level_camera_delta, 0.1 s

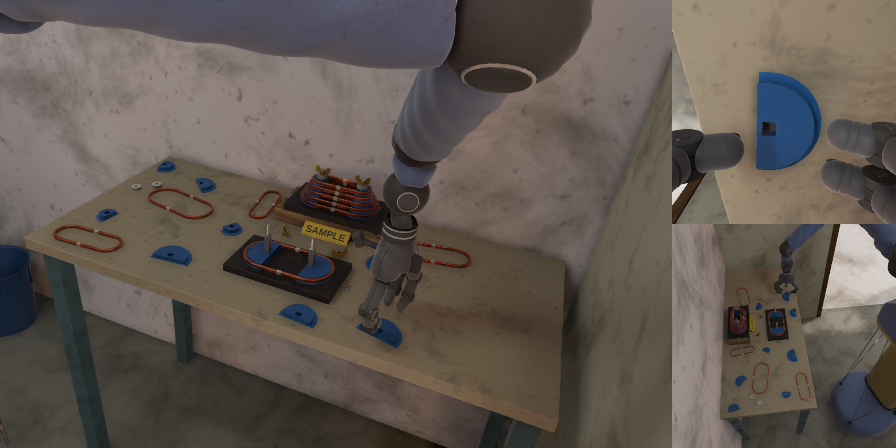R 150 658 788, 0 100 1, 56 -1 83, 51, tips 0 -38 161, 15 36 162, -15 36 162. Base. Camera 702, 4 51 86, 100 -9 0

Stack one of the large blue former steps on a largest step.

R500504500500500500501t500500500i500500500m500500500 B500500500
